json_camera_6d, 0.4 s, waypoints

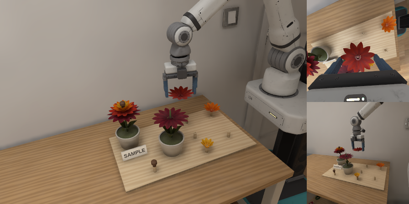R 105 -38 866, 8 85 52, 99 -12 4, 97. Camera 1449, -8 -85 -53
{"arm": {"position": [0.105, -0.038, 0.866], "rotation": [-0.098, -0.517, 0.850, 0.992, -0.120, 0.041], "gripper": 0.097}}

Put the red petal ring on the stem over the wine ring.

{"arm": {"position": [0.066, -0.014, 0.787], "rotation": [-0.052, -0.525, 0.850, 0.995, -0.095, 0.003], "gripper": 0.097}}
